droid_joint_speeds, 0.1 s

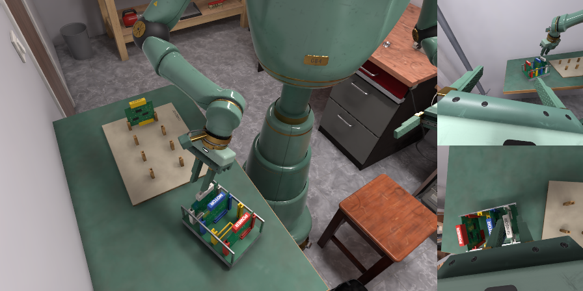R joints 25 39 -59 102 46 -100 -58, 408 -261 173, 35 -26 -90, -60 -80 0, 28. L joints -24 19 15 113 120 -68 95, 341 229 322, 61 -78 -15, -76 -53 -37, 110. Torso joints 624. Base. Camera 820 -164 810, -64 -8 -76, -12 99 0

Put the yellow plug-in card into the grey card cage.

[-0.34, 0.69, 0.15, 0.69, 0.21, 0.11, 0.15, 0.74, -0.01, 0.00, 0.00, 0.00, 0.00, 0.00, 0.00, 0.00, 0.000, 0.000, 0.000, 0.00]
